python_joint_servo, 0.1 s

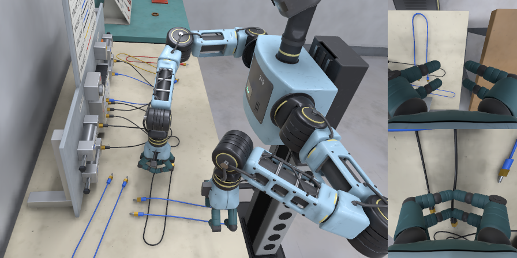R joints 92 0 -111 81 94 -69 91, 425 72 30, 1 1 -100, 98 -18 1, 0, tips 19 -4 109, 19 7 109, -19 5 108, -19 -5 108. L joints 100 104 -86 137 98 -102 -57, 295 369 191, -1 0 -100, 1 100 0, 36, tips 19 26 111, 19 -26 110, -19 -26 111, -19 26 110. Torso joints 687. Base. Camera 475 792 842, -16 -74 -65, -99 13 11
right.servo_j([1.599, -0.004, -1.930, 1.417, 1.649, -1.211, 1.581])
right.gripper.move(0.000)
right.move_thumb(0.019, -0.004, 0.109)
right.move_index(0.019, 0.007, 0.109)
right.move_middle(-0.019, 0.005, 0.108)
right.move_ring(-0.019, -0.005, 0.108)
left.servo_j([1.748, 1.816, -1.502, 2.397, 1.719, -1.773, -0.988])
left.gripper.move(0.036)
left.move_thumb(0.019, 0.026, 0.111)
left.move_index(0.019, -0.026, 0.110)
left.move_middle(-0.019, -0.026, 0.111)
left.move_ring(-0.019, 0.026, 0.110)
torso.move(0.687)
base.move(0.000, 0.000, 0.000)

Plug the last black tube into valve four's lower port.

right.servo_j([1.701, 0.099, -1.845, 1.534, 1.711, -1.320, 1.484])
right.move_thumb(0.019, 0.011, 0.094)
right.move_index(0.019, -0.015, 0.086)
right.move_middle(-0.019, -0.015, 0.086)
right.move_ring(-0.019, 0.015, 0.086)
left.servo_j([1.748, 1.814, -1.502, 2.398, 1.718, -1.773, -0.986])
left.move_thumb(0.019, 0.027, 0.110)
left.move_index(0.019, -0.027, 0.111)
left.move_middle(-0.019, -0.027, 0.111)
left.move_ring(-0.019, 0.027, 0.110)
